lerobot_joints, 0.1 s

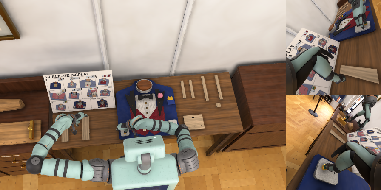R joints 48 17 -54 113 72 -89 35, 332 101 917, -3 4 -100, 26 97 4, 15, tips 13 21 104, 13 59 106, 6 37 62. L joints 39 105 -48 122 121 -41 -12, 398 340 1001, 0 0 -100, -71 71 0, 44, tips 13 -1 104, 13 -78 105, 5 -36 62. Torso joints 280. Base. Camera -231 86 2761, 40 -7 -91, -11 -99 3
{"right_j1.pos": 47.6, "right_j2.pos": 16.9, "right_j3.pos": -54.4, "right_j4.pos": 112.7, "right_j5.pos": 71.7, "right_j6.pos": -88.8, "right_j7.pos": 34.6, "right_grip.pos": 18, "right_thumb_x.pos": 13.3, "right_thumb_y.pos": 20.5, "right_thumb_z.pos": 104.1, "right_index_x.pos": 12.9, "right_index_y.pos": 58.6, "right_index_z.pos": 105.9, "right_middle_x.pos": 5.6, "right_middle_y.pos": 37.1, "right_middle_z.pos": 61.8, "left_j1.pos": 39.2, "left_j2.pos": 105.2, "left_j3.pos": -47.8, "left_j4.pos": 121.6, "left_j5.pos": 121.1, "left_j6.pos": -40.6, "left_j7.pos": -12.4, "left_grip.pos": 54, "left_thumb_x.pos": 13.0, "left_thumb_y.pos": -0.6, "left_thumb_z.pos": 104.3, "left_index_x.pos": 13.0, "left_index_y.pos": -77.9, "left_index_z.pos": 105.1, "left_middle_x.pos": 4.7, "left_middle_y.pos": -36.2, "left_middle_z.pos": 61.9, "t1.pos": 280.2, "forward.pos": 0.0, "left.pos": 0.0, "turn_left.pos": 0.0}

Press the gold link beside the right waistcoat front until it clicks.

{"right_j1.pos": 46.8, "right_j2.pos": 16.9, "right_j3.pos": -54.7, "right_j4.pos": 112.2, "right_j5.pos": 70.7, "right_j6.pos": -87.8, "right_j7.pos": 33.5, "right_grip.pos": 19, "right_thumb_x.pos": 13.4, "right_thumb_y.pos": 19.6, "right_thumb_z.pos": 104.6, "right_index_x.pos": 12.9, "right_index_y.pos": 58.5, "right_index_z.pos": 105.8, "right_middle_x.pos": 5.5, "right_middle_y.pos": 37.1, "right_middle_z.pos": 62.0, "left_j1.pos": 39.2, "left_j2.pos": 105.1, "left_j3.pos": -47.8, "left_j4.pos": 121.5, "left_j5.pos": 121.2, "left_j6.pos": -40.7, "left_j7.pos": -12.4, "left_grip.pos": 55, "left_thumb_x.pos": 13.0, "left_thumb_y.pos": -1.1, "left_thumb_z.pos": 104.3, "left_index_x.pos": 13.0, "left_index_y.pos": -78.1, "left_index_z.pos": 105.1, "left_middle_x.pos": 4.7, "left_middle_y.pos": -36.2, "left_middle_z.pos": 62.0, "t1.pos": 280.2, "forward.pos": 0.0, "left.pos": 0.2, "turn_left.pos": 0.0}
